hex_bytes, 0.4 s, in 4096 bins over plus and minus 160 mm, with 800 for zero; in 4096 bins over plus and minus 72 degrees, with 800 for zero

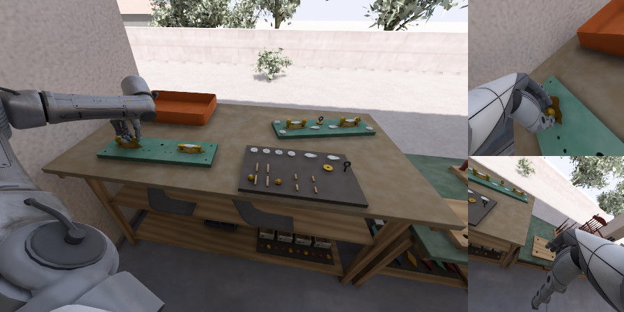R 613 228 83, 0 100 0, 49 0 87, 104, tips 9 -10 133, 25 112 135, 7 113 135, -11 113 131. L -411 415 639, 0 100 0, 96 0 -27, 22, tips 15 -31 134, 26 -70 136, 7 -69 135, -11 -43 72. Base. Head 29 39. Camera 482, 0 63 78, 100 0 0

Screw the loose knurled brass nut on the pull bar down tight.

8008008008008008000008008008008008008008008008008008008008007FE8047FB804775C998027FA80E800800800800800800800800800800800800800800
